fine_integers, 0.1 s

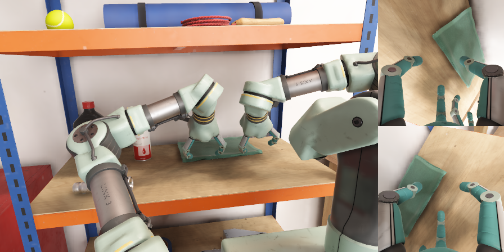R 557 -101 1038, 65 -26 -71, -75 -10 -65, 84, tips 0 -50 146, 43 25 147, -43 25 147. L 546 78 1030, 59 -8 -80, 81 -1 59, 83, tips 0 50 147, 43 -25 146, -43 -25 147. Camera -172 209 1300, 96 -12 -26, -13 -99 -4
55682,-10126,103772,-18815,18844,-10007,8389,0,-5016,14631,4316,2510,14686,-4300,2501,14707,54645,7782,103044,18617,18034,5323,8345,0,4984,14673,4283,-2474,14638,-4328,-2477,14663

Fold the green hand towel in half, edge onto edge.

49444,-10276,103846,-17914,18865,-8828,8426,0,-4963,14714,4293,2457,14675,-4328,2529,14708,48899,8229,103270,19091,18722,4983,8410,0,5007,14674,4310,-2499,14640,-4382,-2493,14653
